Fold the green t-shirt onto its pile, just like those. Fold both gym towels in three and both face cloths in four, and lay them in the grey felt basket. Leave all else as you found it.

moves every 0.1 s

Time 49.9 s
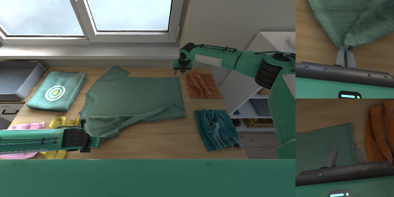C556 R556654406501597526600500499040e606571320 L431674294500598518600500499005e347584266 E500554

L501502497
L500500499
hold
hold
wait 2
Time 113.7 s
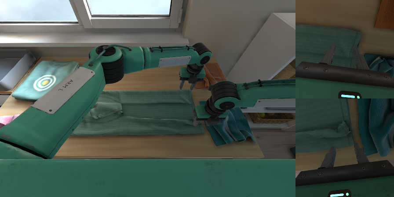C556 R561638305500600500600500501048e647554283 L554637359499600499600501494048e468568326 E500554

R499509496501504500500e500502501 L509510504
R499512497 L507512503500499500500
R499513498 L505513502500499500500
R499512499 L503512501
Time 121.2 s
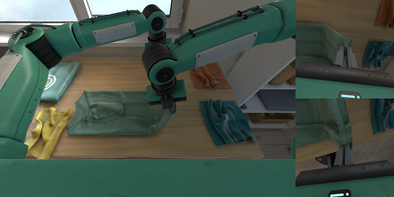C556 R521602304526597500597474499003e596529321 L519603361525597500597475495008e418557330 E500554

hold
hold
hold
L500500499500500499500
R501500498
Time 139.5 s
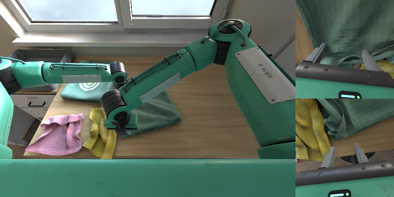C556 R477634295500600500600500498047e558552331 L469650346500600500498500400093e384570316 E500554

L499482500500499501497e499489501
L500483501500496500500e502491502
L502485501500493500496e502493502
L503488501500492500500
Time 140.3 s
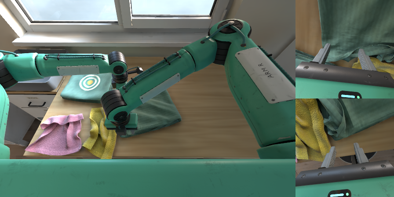C556 R477634295500600500600500498047e558552330 L471638348501600500517500401074e385565317 E500554

L505495502500495500500
L505496501500496500500
L504497501500497500497
L503498500500498500500
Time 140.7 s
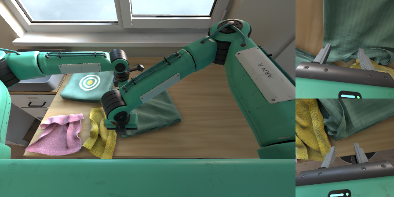C556 R477634295500600500600500498047e558552330 L472637349501600500523500403071e386565318 E500554

L502498500500498500500
hold
L501499499
hold
hold
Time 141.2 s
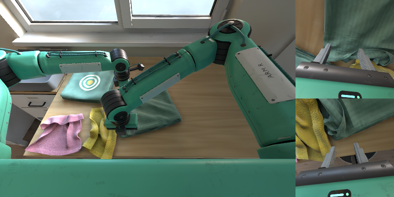C556 R477634295500600500600500498047e558552330 L473637349501600500525500403071e386565318 E500554

R505499501 L503499500
R509499504499499500504 L507499503500500501496
R516500509499498500500 L512499507
R523500513500497500500 L517499510500500500492
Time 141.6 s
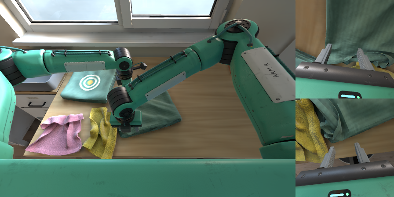C556 R481634297500600499600500500051e563552331 L475637351500600500525500403067e390565320 E500554

R530500517501495500500 L523500512
R534501519500494500505e541494497 L526500514501499500496
R535502520500494500500 L526501515
R535503520500494500500 L525501515500500500497
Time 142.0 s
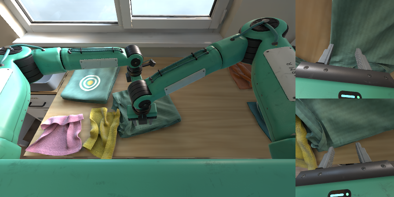C556 R497636307500600500600500510056e579551329 L487638358500600500525500403054e400566324 E500554

R531504519500494500500 L523502514500500500500
R528504516500494500503 L521502513501499500497
R523505513500494500500 L517502510
R519505511500494500500 L514502508e519500506
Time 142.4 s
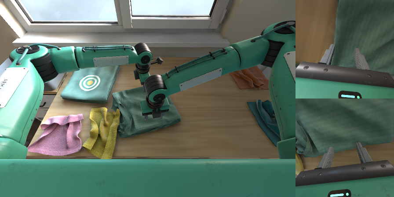C556 R508638314499600499598501519059e594551325 L496639363500600500526500403051e410568328 E500554

R514506508500494499500e512498496 L510503506
R510507505501494499500e505498498 L507504504
R504508502501496500500e504505499 L503505502500499500500
R501510500500498500500e502510500 L501508500
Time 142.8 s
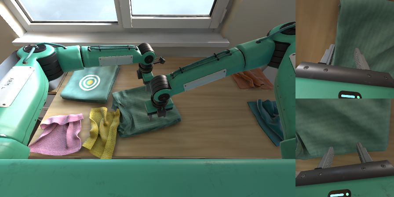C556 R512641316500600500596500526059e598550324 L498641365500600500527500404051e415567329 E500554

R500512500e499510501 L500512499
R500514499e497509502 L500514499
R499513499 L500513499
R500512499 L500511499
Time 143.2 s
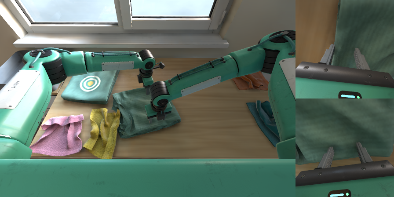C556 R512650316500600499596500527059e597556324 L498649365500600500527500404051e416572329 E500554

R500509499 L499509499
R500503500 L500504499
R500501499 L500501499
hold
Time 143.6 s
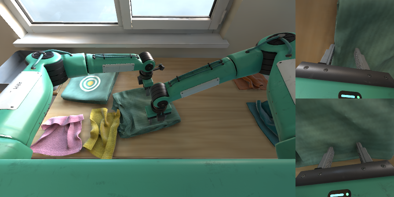C556 R512651316500600500596500527059e597558324 L498651365500600500527500404051e416573328 E500554

L500499499500500500497
L500499499500500500509
hold
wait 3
R499500499 L499499499
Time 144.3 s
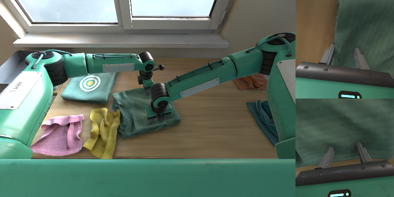C556 R512651316500600500596500527059e597558324 L498651365500600500527500404050e416573328 E500554

L498499499
R499500499
hold
hold
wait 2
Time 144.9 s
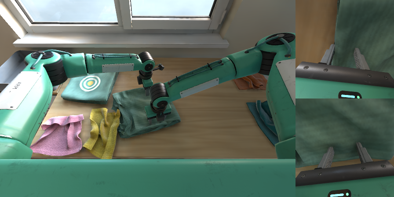C556 R512651316500600500596500527059e596558325 L498651365500600500527500404050e416573328 E500554

R500502499500499500500 L500502499
R500504499 L500505500
L500505500
R499500499 L500502499
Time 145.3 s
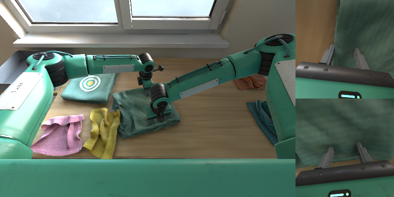C556 R512652316500600499596500527059e596559325 L498653365500600500527500404050e416574328 E500554

R499499499501500500500 L500501499
R500500499 L500501499
hold
hold
R501501499
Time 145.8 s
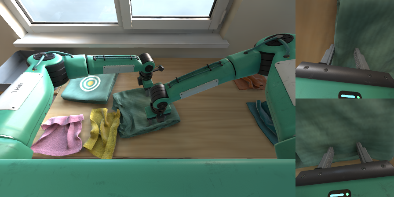C556 R512652316500600500596500527059e596559325 L498653365500600500527500404050e416575328 E500554

R502501499 L502501499
R504500499500499500500 L504501499500499500500
R506500499 L505500499
R509501500500498500500 L507500499501498500500
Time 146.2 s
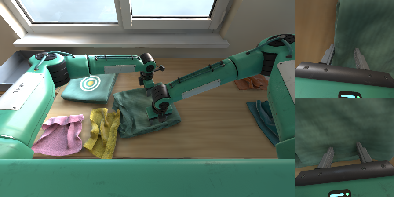C556 R514652316500600500596500529059e598559324 L500653365500600500528500404050e418575328 E500554

R511501500 L509501498
R513500499500498500500 L511501498500498500500
R515500498500497500500 L511500498500497500500
R516501498500497499500 L512501497500497500500
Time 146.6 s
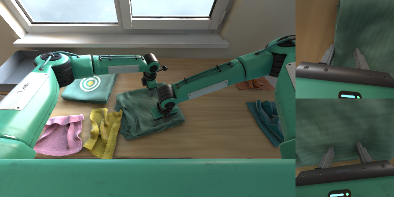C556 R519652316499600500595501532059e603558322 L504653365499600500532500405050e421576329 E500554

R517501499500497499500 L514501497500497499500
R519500499500496500500 L514500496501496499500
R520501498500496500500 L513501495501496500500
R520501498500496499500 L513501494500496500500
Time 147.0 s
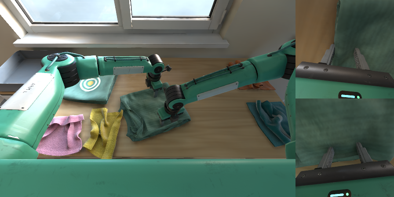C556 R527653315499600500593501537059e610558318 L510654363500600500536500407050e425577329 E500554

R519500499500496499500 L510500494500495500500
R518500499500495499500 L507500494501494500500
R516501498500494500500 L504501493501494500500
R515501498500492500500 L501501492500492500500
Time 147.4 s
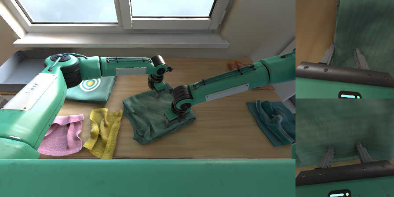C556 R535653315499600500589501545059e617556314 L512654361500600500545500411050e427577329 E500554

R515501498500490499500 L499500490500490500500
R514500498500489499500 L497501489500489500500
R513500499500489499500 L495501487500489500500
R513501499500489499500 L494501486500489500500
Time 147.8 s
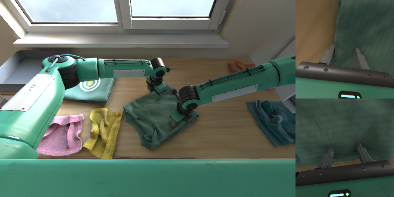C556 R540653315500600500581500559059e622555311 L511653356500600500559500419050e425578329 E500554

R512501498500489500500 L494501485500489500500
R511500498500488500500 L493501484500489500500
R510501498500488499500 L492501483500489500500
R509501498500489499500 L492501482500489500500
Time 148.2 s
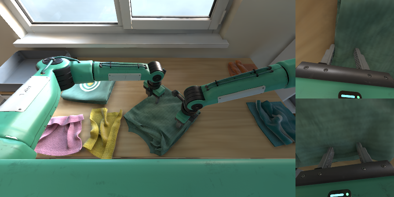C556 R545653314499600500569500572059e626553308 L508653350500600500572500430050e420579328 E500554

R507500498500489499500 L492501482500489500500
R505500498500489499500 L492501482500489500500
R503501498500489500500 L492501482500489501500
R502501498500489500500 L492501482500489501500
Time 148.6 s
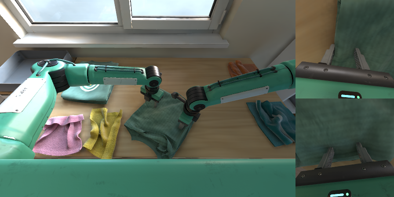C556 R547653313499600500556500583059e627552306 L505653343500600500582500443050e416581327 E500554

R501500497500490499500 L493501481500490500500
R500501497500490499500 L493501481500490500500
R500501497500490500500 L492501481500490500500
R499500497500490500500 L492501480500491500500
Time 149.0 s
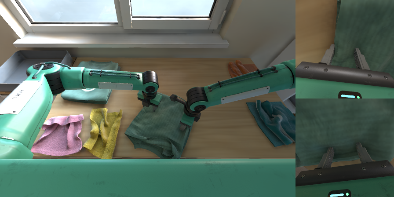C556 R547653312500600500544500590059e627552306 L502653335500600501590500456050e411583325 E500554

R499500496500490500500 L492501479499491501500
R499501495500490500500 L492501479499490501500
R499501495500490500500 L492501479500490500500
R498500495500490500500 L492501478500490500500
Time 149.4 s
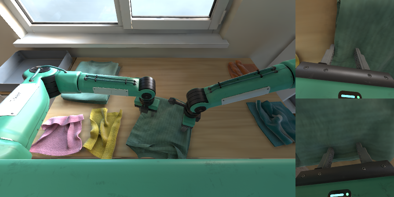C556 R546653311499600500530500596059e627551307 L499653326500600500595500470050e408585324 E500554

R497500495500490499500 L492501478500490500500
R497501495500490499500 L492501479500491501500
R497501495500491500500 L492501479499491501500
R497500495500492500500 L493501480500492500500
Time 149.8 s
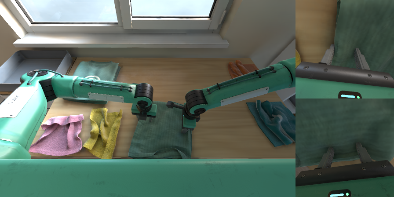C556 R545653309500600500516500599059e625551308 L496653318500600500599500484050e404588322 E500554

R497500495500492500500 L493501482500493500500
R496501495500493500500 L493501483499494501500
R496501496500494500500 L494501485500494501500
R497500497500495500500 L495501487500495500500
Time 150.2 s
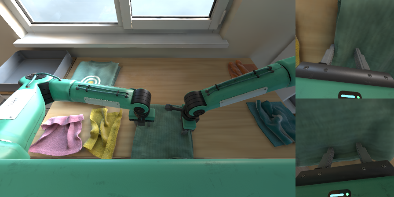C556 R544653308500600500506500600059e624550309 L494653311500600500600500493050e402590320 E500554

R497500497500496500500 L496501489500496500500
R498501497500497500500 L496501491500497500500
R498501497500497500500 L497501492499498501500
R498500497 L498501494499498501500
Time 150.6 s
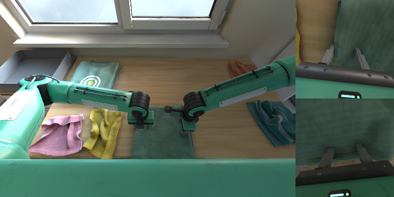C556 R543653307500600500502500600059e623550310 L493653308500600500600500498050e401591319 E500554

R499500498500499500500 L498501496
hold
hold
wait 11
R499499499e502504499 L499499498
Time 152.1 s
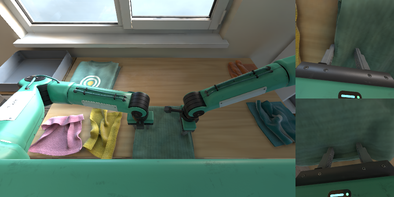C556 R543653307500600500501500600059e623550310 L492653308500600500600500498050e401591319 E500554

R499497499500500500503e505507497 L499496498500501500503
R499494499500500500503e505503497 L499490499500502500500
R500491499e502496498 L499485499500502501500
R500487500e502490498 L499482500501503501500
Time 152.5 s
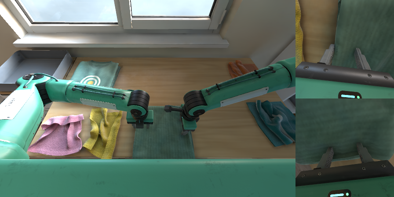C556 R543651307500600500501500600062e625551309 L492650308500600500600500497053e401589320 E500554

R499484501501500500500 L499481501502505501505
R498485501503500500500 L497483501504509502500
R498486501505500500500 L496484502507512503500
R498486503507500500503 L495485503508513503500
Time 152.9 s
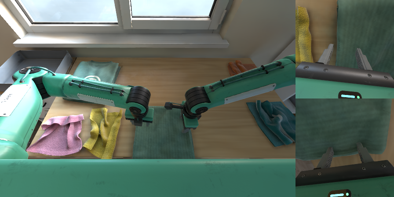C556 R543644308500600504501496600062e625547307 L491642309497600506599504484058e402583322 E500554

R497486504508500500500 L495486505507514503505
R495487506509500500500 L493487507508514504500
R493487508509500500500 L491488508508514504500
R492488510509500500500 L490489509508513503500
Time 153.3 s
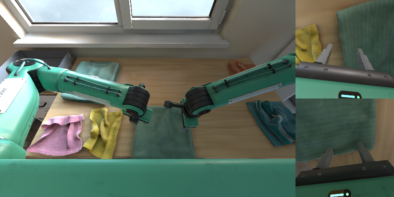C556 R541638311500599517501483599065e624544308 L488636312495598519592512463063e401576324 E500554

R492489511509500500500 L489490510508513503504
R490489512509500500503 L487490512508513504500
R489490513509500500500 L486491513508513504500e486482497
R488491515509500500500 L485493515507513503500e483483494
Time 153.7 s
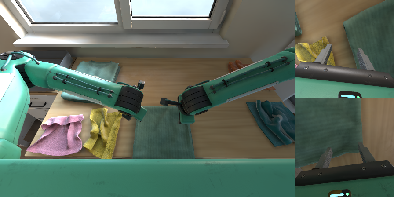C556 R537634316500596529501471596068e620542311 L484633317495595531584521449067e397569323 E500554

R488492516509500500500 L485494516507513503500
R488493516508500500500e484495509 L484495515508513503500
R488494515508500500500e485497509 L485496514507512503503
R490496514507500500503 L487497512505509503500
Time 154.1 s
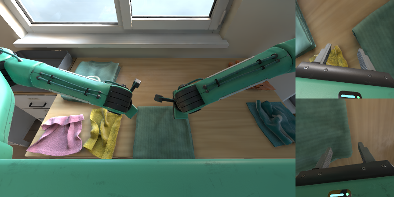C556 R532631323500591541501459591068e614541315 L477631324498591542571530436069e388564319 E500554

R492498510505500500500 L490498510504507502500
R495498507503500500500 L494499507503505501500
R497498504502500500500 L496500504502502501500
R499499501501500500503 L498499501501501500500
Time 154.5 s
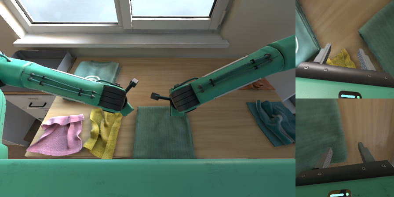C556 R529630328501589547501453589068e612541316 L473630328500588547563536431070e384562316 E500554

hold
L500499499
hold
hold
hold
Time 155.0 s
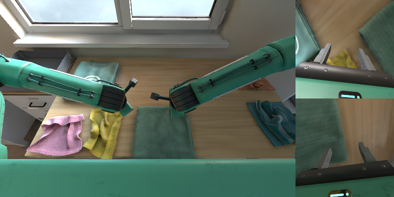C556 R529630328500588547501453588071e611542317 L473630329501588547563536431070e383562316 E500554

B498500500
B490498500
B480496500
B469493500
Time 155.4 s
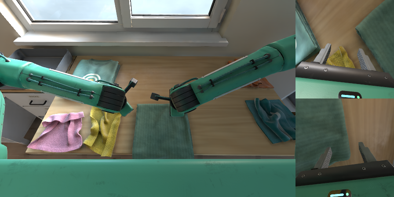C556 R529630327501588547501453588071e611541317 L473630328501588547563536431070e383562317 E500554

B460491500
B452490500
B446489499
B441488499
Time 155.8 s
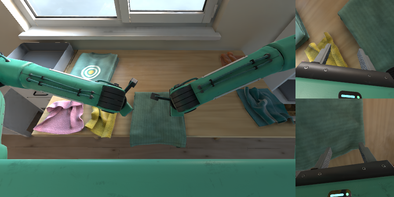C556 R529630328501588547501453588071e611541319 L473630328501588547563536431070e382562319 E500554

B438487500
B436487500
B437487500
B440487500
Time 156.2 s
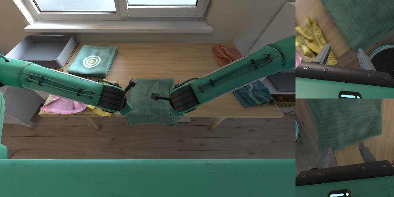C556 R529630328500588547501453588071e611542320 L473630329501588547563536431070e382562320 E500554

B444488500
B449489499
B456491499
B465493500
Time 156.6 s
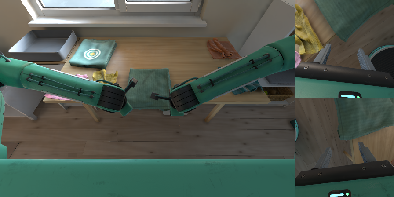C555 R529630329500588547501453588071e611542319 L473630329501588547563536431070e382562319 E500554

B475495500
R499500501 B486497500
hold
hold
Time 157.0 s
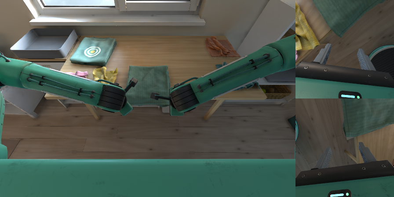C556 R529630329500588547501453588071e611542317 L473630329501588547563536431070e383562317 E500554

hold
hold
hold
hold
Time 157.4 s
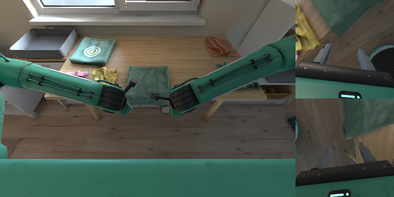C556 R529630328500588547501453588071e611542317 L473630329501588547563536431070e383562316 E500554

hold
R500500500501500500500 L500500500501501501500
R500501500502500500500 L500500500502501501500
R500502500504500500500 L500500500503502502500
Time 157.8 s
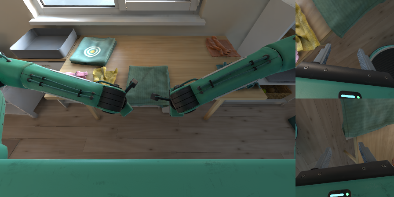C556 R529631328501587549501451587071e611542317 L473630329500587549562538431070e383562316 E500554

R500503501506500500503 L500502501505503503503
R500504502508500500500 L501503502507505504500
R500505502510500500500 L500504502509506506503
R500507503511500500500 L500505502510507507500
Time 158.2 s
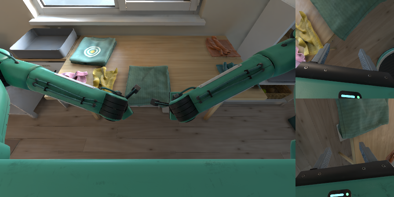C556 R529633330501580560501440580074e609546319 L473632330498581559553551432076e386563318 E500554

R500509503512500500504 L501507502511507507500
R500509503513500500500 L501508503512508508500
R499509503514500500500 L500508503512508508503
R499510503514500500500e491527505 L500508502512508507500e514504506
